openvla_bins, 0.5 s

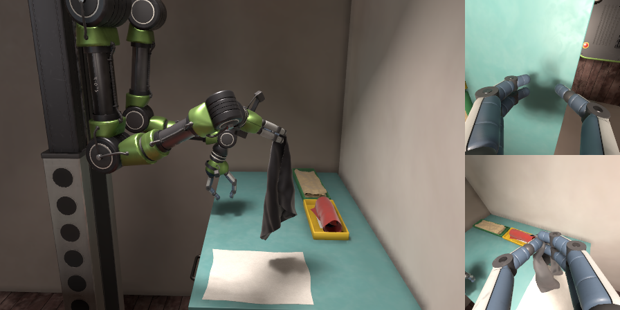R 133 -55 1110, 82 31 49, 42 26 -87, 0, tips 0 -8 146, 12 1 146, -12 3 147. L -32 156 1558, 24 93 26, -97 22 12, 39, tips 0 29 145, 12 -27 147, -12 -28 147. Base. Camera 1491, -1 -96 -28

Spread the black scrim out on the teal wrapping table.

128 128 128 128 128 128 0 128 128 128 128 128 128 128 128 128 128 128 128 128 128 128 78 128 128 128 128 128 128 128 128 128 128 128 128
